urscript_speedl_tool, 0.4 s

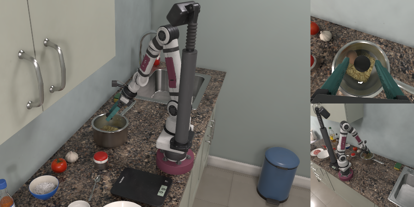R -182 809 1347, -59 81 4, 7 0 100, 66. Camera 949, 2 48 88, 100 -4 0

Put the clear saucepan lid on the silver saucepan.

speedl(in_tool([0.006, 0.000, -0.008, 0.00, 0.00, 0.00]), a=5)
rq_move(44)
